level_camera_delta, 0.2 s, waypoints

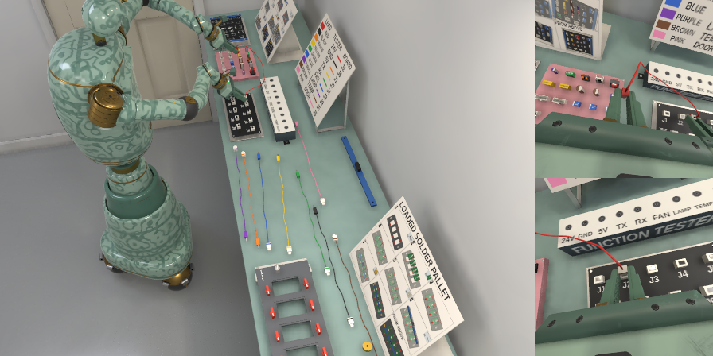R -173 1381 1787, 68 73 12, 18 -1 -98, 15. L -209 1280 2006, 67 73 13, 18 1 -98, 11. Base. Camera 1448, -4 73 68, 100 5 0

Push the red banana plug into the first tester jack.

R499506502500500500485 L500500500500500500489 B500500500
